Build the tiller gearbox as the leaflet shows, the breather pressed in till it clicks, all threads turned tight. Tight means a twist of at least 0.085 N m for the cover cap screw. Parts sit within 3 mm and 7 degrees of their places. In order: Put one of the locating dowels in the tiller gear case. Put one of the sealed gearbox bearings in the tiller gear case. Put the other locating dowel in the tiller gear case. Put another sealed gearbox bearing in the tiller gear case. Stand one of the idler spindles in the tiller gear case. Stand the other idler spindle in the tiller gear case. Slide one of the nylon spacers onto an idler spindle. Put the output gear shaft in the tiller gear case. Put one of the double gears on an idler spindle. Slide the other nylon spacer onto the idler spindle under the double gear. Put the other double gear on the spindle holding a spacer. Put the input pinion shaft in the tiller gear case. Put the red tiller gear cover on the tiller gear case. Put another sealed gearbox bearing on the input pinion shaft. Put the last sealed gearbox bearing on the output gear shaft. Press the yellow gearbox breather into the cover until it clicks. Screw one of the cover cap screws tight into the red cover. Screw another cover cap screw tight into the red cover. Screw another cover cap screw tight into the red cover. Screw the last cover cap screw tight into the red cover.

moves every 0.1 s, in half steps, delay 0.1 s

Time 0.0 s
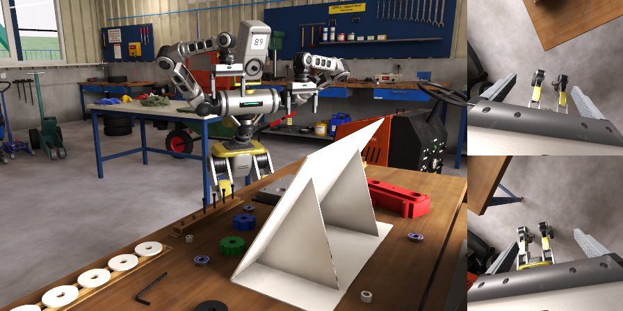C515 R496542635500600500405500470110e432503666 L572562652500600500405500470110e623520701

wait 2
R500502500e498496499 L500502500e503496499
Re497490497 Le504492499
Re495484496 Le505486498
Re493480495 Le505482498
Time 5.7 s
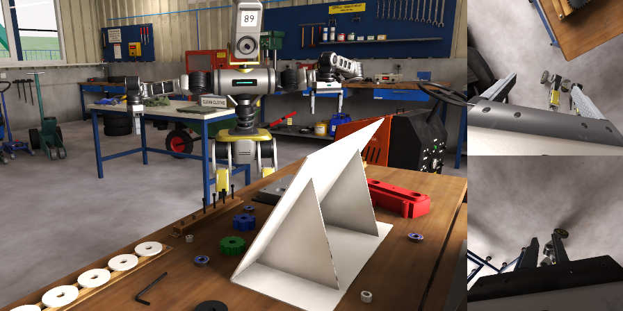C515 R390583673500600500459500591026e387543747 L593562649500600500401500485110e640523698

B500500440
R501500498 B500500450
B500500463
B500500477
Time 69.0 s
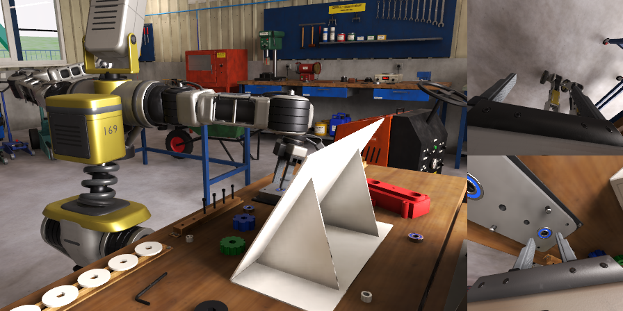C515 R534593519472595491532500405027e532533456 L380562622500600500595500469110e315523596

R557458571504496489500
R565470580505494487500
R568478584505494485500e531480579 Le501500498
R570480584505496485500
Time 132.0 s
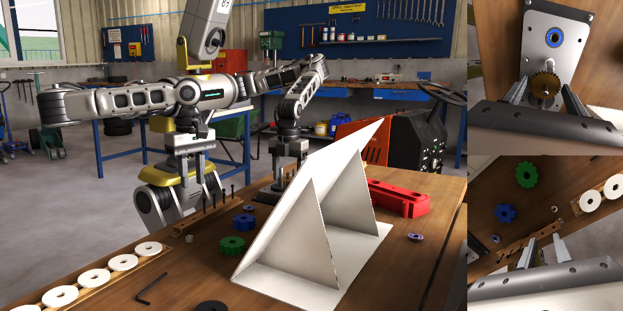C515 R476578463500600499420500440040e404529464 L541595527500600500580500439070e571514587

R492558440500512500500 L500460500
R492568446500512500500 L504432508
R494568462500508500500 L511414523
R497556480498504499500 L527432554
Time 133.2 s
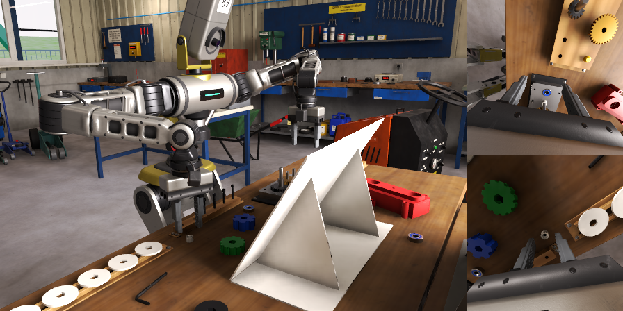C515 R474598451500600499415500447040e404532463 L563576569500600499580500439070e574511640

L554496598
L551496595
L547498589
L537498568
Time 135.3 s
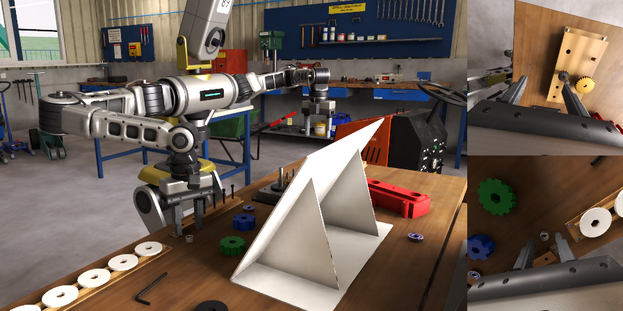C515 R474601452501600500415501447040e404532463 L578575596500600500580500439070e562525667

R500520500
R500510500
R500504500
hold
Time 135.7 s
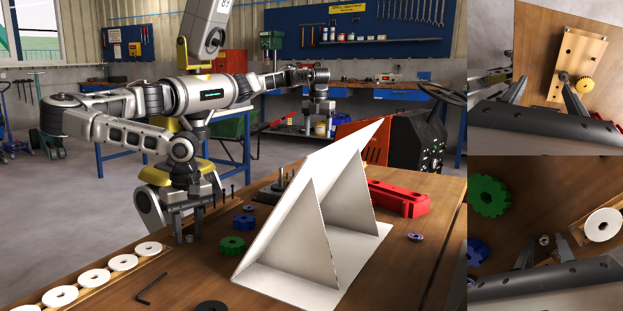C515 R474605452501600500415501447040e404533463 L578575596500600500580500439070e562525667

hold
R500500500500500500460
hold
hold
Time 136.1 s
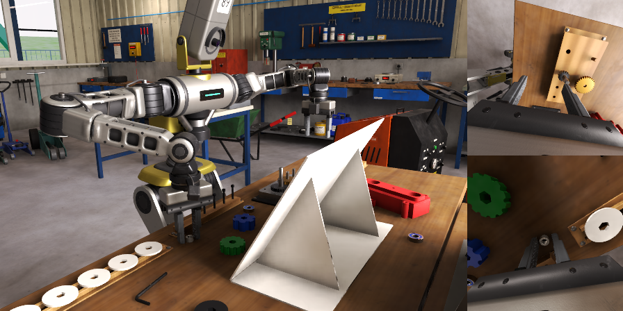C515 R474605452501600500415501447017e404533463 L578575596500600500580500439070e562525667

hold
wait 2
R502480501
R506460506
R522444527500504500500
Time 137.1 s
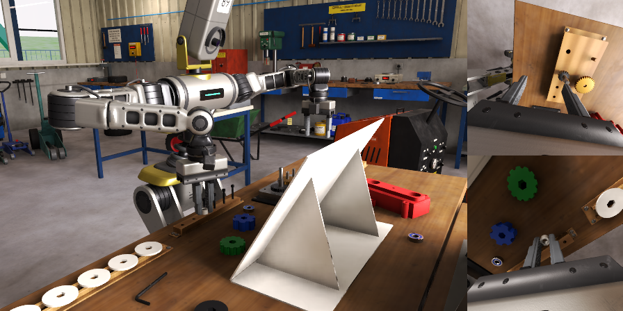C515 R486590466500600499412500453017e415528459 L578576596500600500580500440070e562525667

R573476581503512499500
R575476582500512500500
R574476584500512500500
R573476581500512500500e606470501
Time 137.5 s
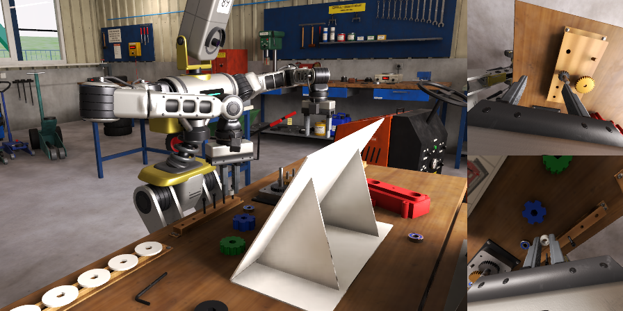C515 R502585483500600499408500462017e436523456 L578575596500600500580500439070e562525667

R571476580503512499500
R571474580503514499500
R573476581501514498500
R574476579500512500500
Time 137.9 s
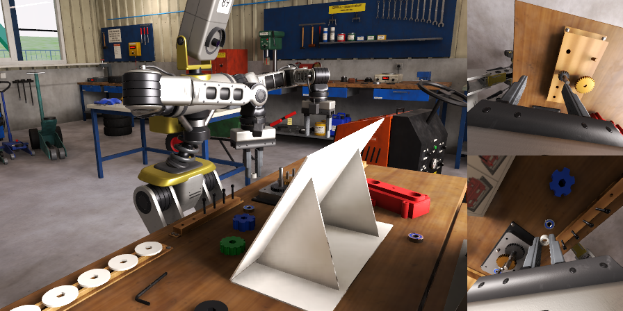C515 R518580501500600500404500471017e459518460 L578575596500600500580500439070e562525667

R573476581500512500500
R573474581501512498500e592476552
R572478579501512498500
R566500572501510498500
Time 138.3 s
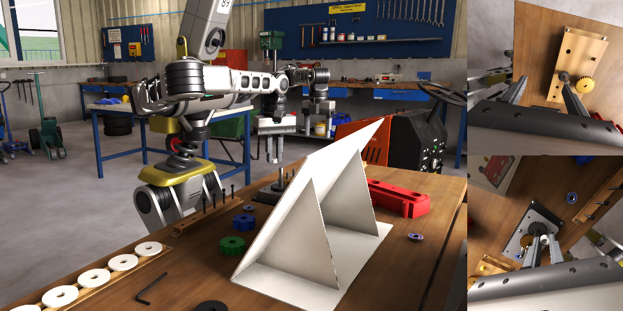C515 R533575518500600500402500480017e479514471 L578575596500600500580500439070e562525667

R555524560501508498500
R532540535
R512542513500502500500
R502530501
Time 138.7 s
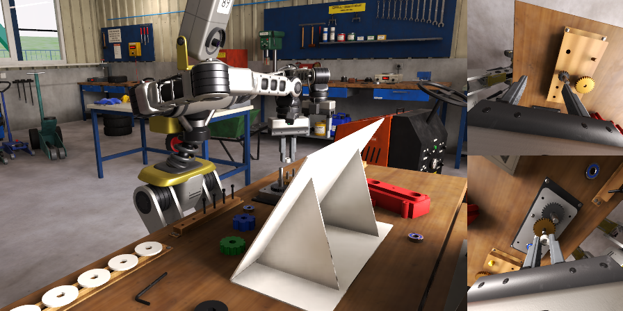C515 R541582527500600500401500484017e489517478 L578575596500600500580500439070e562525667

R501516498
hold
hold
R498500499
hold
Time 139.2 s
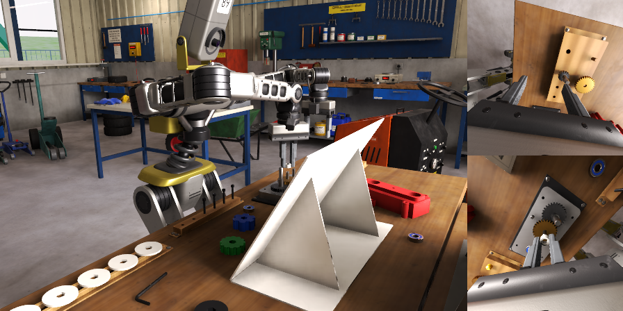C515 R541584527500600500401500484017e489518478 L578575596500600500580500439070e562525667

hold
hold
R500508500
R499514502
R499516502
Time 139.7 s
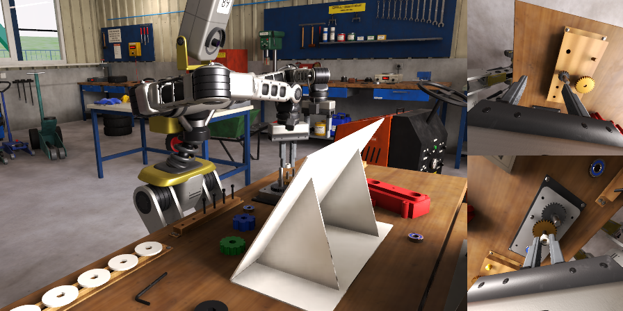C515 R541585527500600500401500484017e489519478 L578575596500600500580500439070e562525667

R499512502
R499508502501506498500
R502506501501514498500
R501506498500522500500
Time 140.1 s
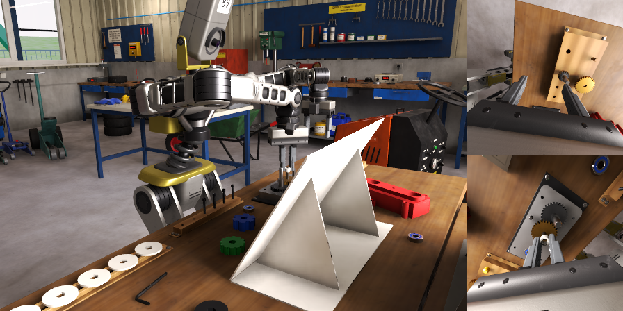C515 R541587527501600500401501487017e489520477 L578575596500600500580500439070e562525667

R500506500500528500500
R500506500500532500500
R500508500500532500500
R500512500500524500500
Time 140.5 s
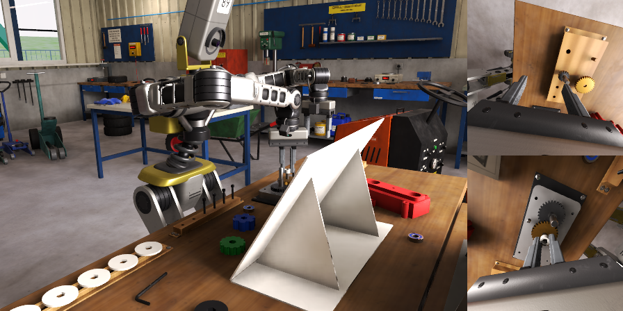C515 R541588527501600500400501508017e490520478 L578575596500600500580500439070e562525667

R500516500500516500500
R500518500
R500516500
R500512500
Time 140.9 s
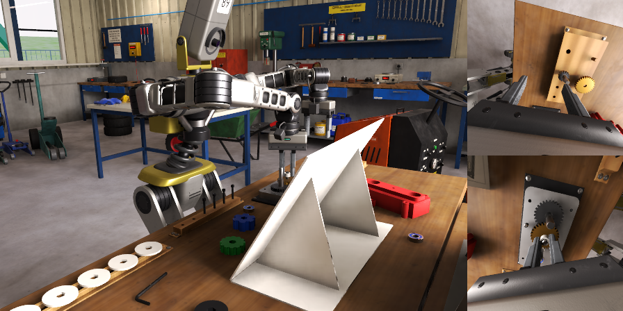C515 R541592527501600500402501518017e490522478 L578575596500600500580500439070e562525667

R500506500
R500502500
hold
hold
R500502500500502500511 L510502489500494500506
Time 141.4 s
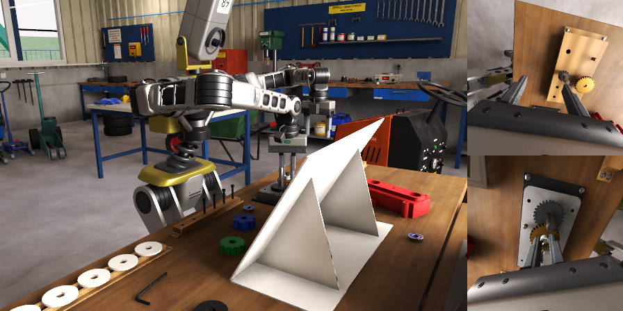C515 R541593527501600500402501518017e490522478 L578575596500600500580500439070e562525667

R500498500e501492503 L526504475500486500500
R500484500 L545506457500476500500
R498462499 L559508440500470500500
R491436490 L566510432500466500500e540462423
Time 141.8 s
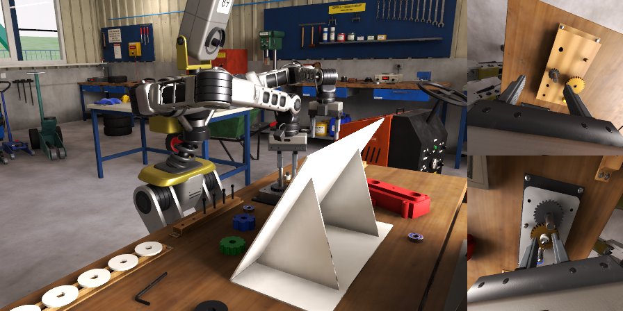C515 R541589527501600500402501519028e490520478 L586577588500600500588500453076e568520657

R478420477 L566512432500464500500
R455438459 L560526439501466498500
R433470438 L550544450499474497500
R422492426 L530548470498484499500
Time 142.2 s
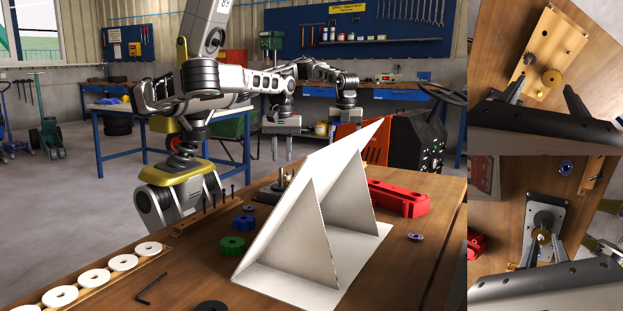C515 R532577518501600500402501519028e478514470 L599583575500600500597500475076e575516641

R420496425 L512540489
R420498427e399502456 L503526499
R420500425e394504463 L500514500
R421500423e390512469
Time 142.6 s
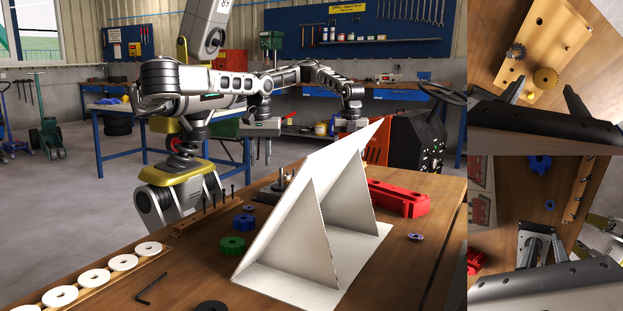C515 R515576502501600500402501519028e456515460 L601589573499600500597500478076e576518639

R421500423e388516479
R420500425e387518490
R420498427
R420498425
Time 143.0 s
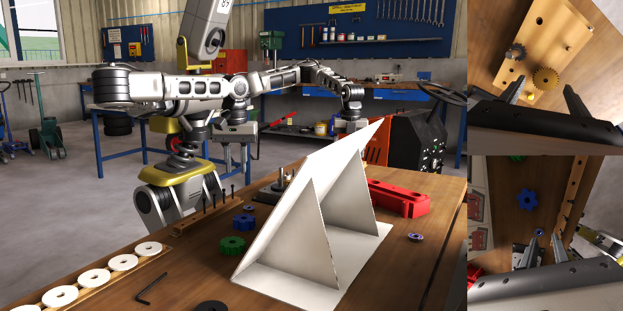C515 R498576486501600500402501519028e431519457 L601589573500600499597500478076e576518639

R422500426
R425500429
R432498435
R446498449
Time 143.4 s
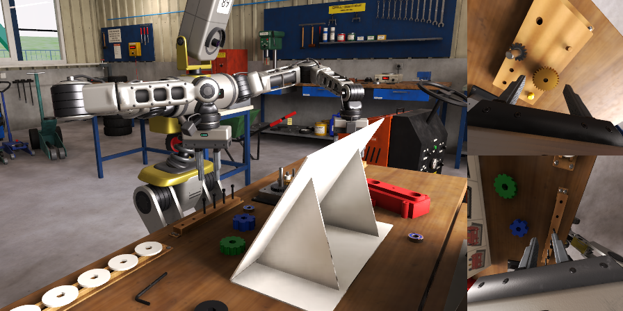C515 R482576471501600500402501519028e410526461 L601589573500600499597500478076e576518640

R464498464
R480500478
R491500490
R497500497
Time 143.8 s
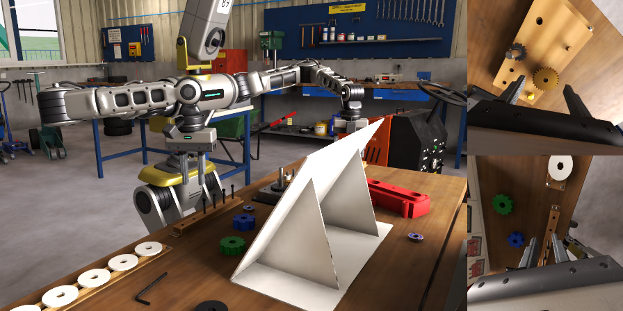C515 R476575466501600500402501519028e404528463 L601589573500600499597500478076e576518640

hold
hold
L501514498501500498500
L504528495
L503532497
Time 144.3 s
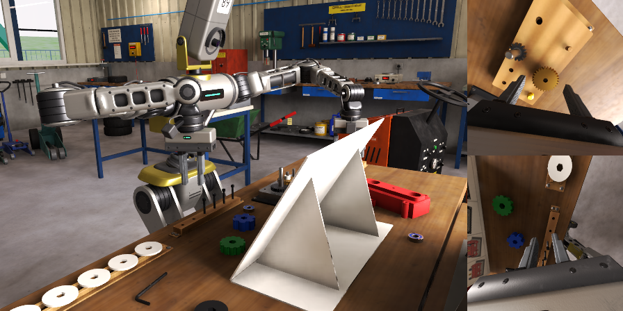C515 R476575466501600500402501519028e404528463 L601591573500600500597500477076e576519639

L503528499
L500520500
L500510500
hold
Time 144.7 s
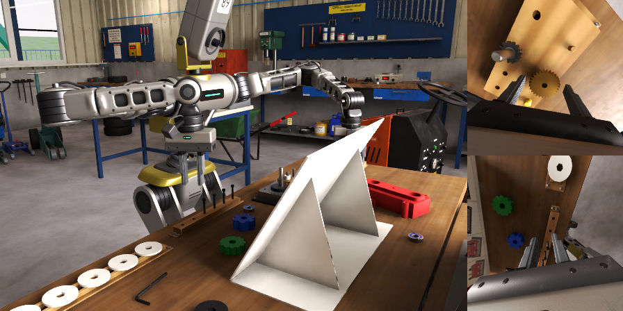C515 R476575466501600500402501519028e404528463 L601596573500600500597500478076e577521638

hold
L498500499502500501460
L500500500502500501460
L500500500500500500460
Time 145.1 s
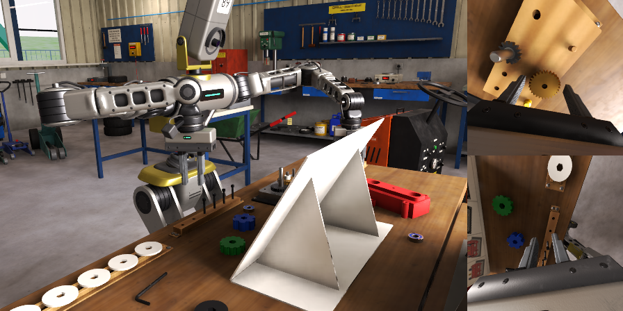C515 R476575466501600500402501519028e404528463 L601596573500600501597500478055e577521637

L500500500500500500490
L500500500500500500490
L500500500500500500490
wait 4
L500480500e497486501
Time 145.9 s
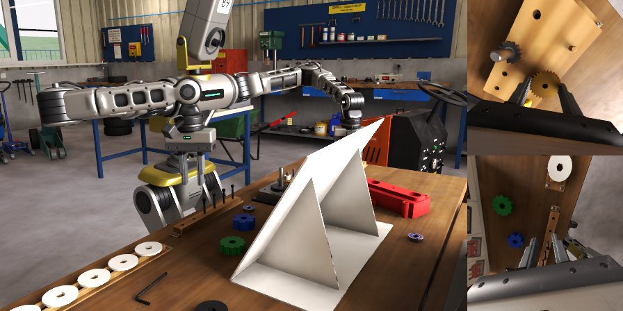C515 R476575466501600500402501519028e404528463 L601596573500600501597500478055e577521637

L498458499
L488436492
L473428482
L449440463500498500500
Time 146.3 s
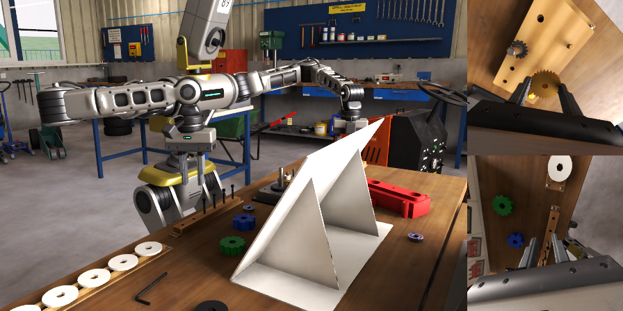C515 R476575466501600500402501519028e404528463 L598585571500600500597500478055e576516638

L429460449
L418474443500498500500e502472458
L417480441500498500500e501468449
L417482441500498500500
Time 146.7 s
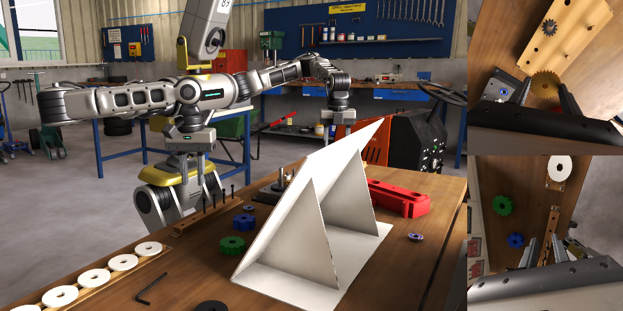C515 R476575466501600500402501519028e404528463 L582578559501600501598500479055e576510630

L416480443
L416480443500498500500
L416482443
L417482441499498502500
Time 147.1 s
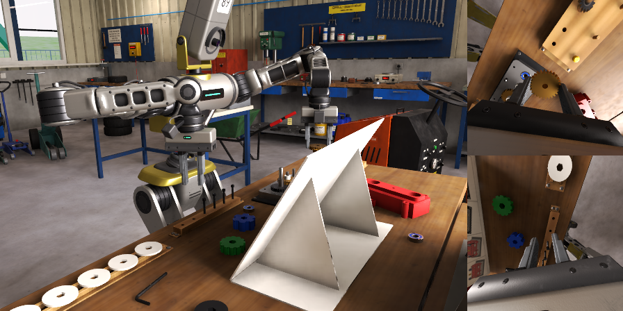C515 R476575466501600500402501519028e404528463 L564574547501600501598499481055e576505616

L418486443499498502500e483476428
L429506449e484484433
L444526461498498499500
L469536479
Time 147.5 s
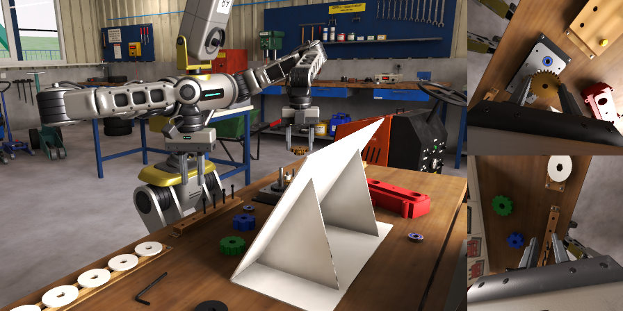C515 R476575465501600500402501519028e404528463 L549575536501600501598499482055e572502601

L489534494
L498522499
L500510500
hold
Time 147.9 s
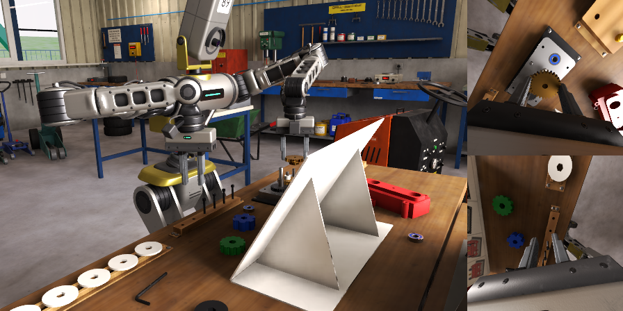C515 R476575466501600500402501519028e404528463 L547581535500600500598500482055e573505599

hold
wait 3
L500504500
L499510502
L497512501
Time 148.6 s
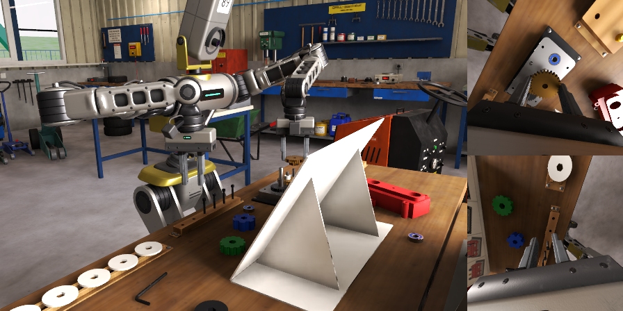C515 R476575466501600500402501519028e404528463 L547582535500600500598500482055e573505599

L498510499
L500508500501506503500
L500506500501512503500
L500504500500522500500
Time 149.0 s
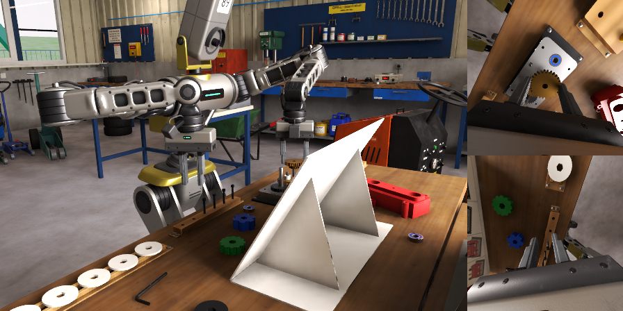C515 R476575466501600500402501519028e404528463 L547584535500600501598501479055e574507598

L500502500498530499500
L500504500500532500500
L500506500500530500500
L499514502500524500500
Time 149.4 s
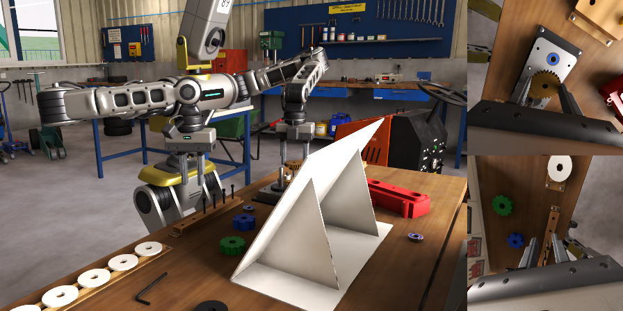C515 R476575466501600500402501519028e404528463 L547585535500600500591500459055e574509598

L501520503500518500500
L501522503
L500520500
L498518499e498502493
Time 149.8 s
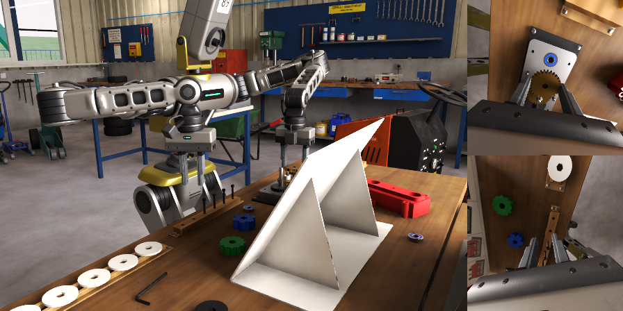C515 R476575466501600500402501519028e404528463 L547590535500600500586500450055e575511598

L499514497
L499508497
L500504500
L500502500
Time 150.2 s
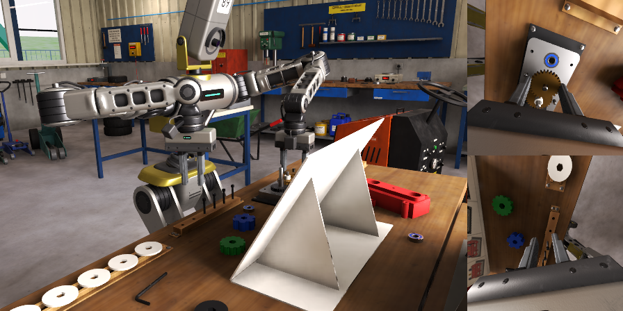C515 R476575466501600500402501519028e404528463 L547592535500600500586500450055e575512597

hold
hold
L500502500500500500515
hold
hold
